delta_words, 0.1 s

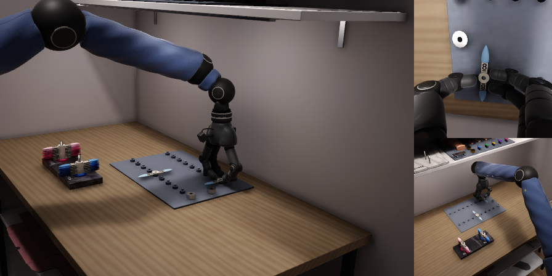R 60 514 1285, 4 100 -6, -59 7 81, 21, tips 0 -23 159, 15 21 160, -15 21 160. Base. Camera 534, 1 29 96, 100 -3 0

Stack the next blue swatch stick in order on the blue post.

R down 1 tipaway 0 close 2t500503500i500498500m500498500 B500500500
